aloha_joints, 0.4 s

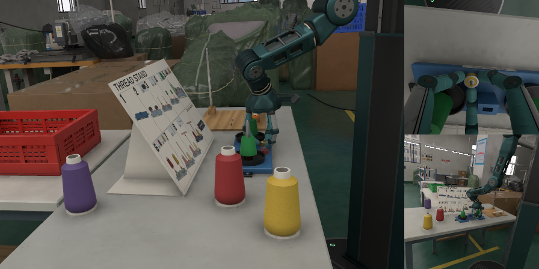R joints 18 4 64 -28 -98 -43, 290 -123 771, -1 1 -100, 88 47 -1, 26, tips 0 -22 152, 18 11 152, -17 10 151. Torso joints 834. Base. Camera 941 764 1145, -43 -85 -30, -88 47 -6
[0.321, 0.073, 1.119, -0.488, -1.710, -0.757, 0.17, 0.000, -0.022, 0.152, 0.018, 0.011, 0.152, -0.017, 0.010, 0.151, 0.834, 0.000, 0.000, 0.000]

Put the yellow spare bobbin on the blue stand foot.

[0.321, 0.074, 1.115, -0.488, -1.709, -0.757, 0.28, 0.000, -0.028, 0.153, 0.024, 0.014, 0.153, -0.026, 0.016, 0.153, 0.834, 0.000, 0.000, 0.000]
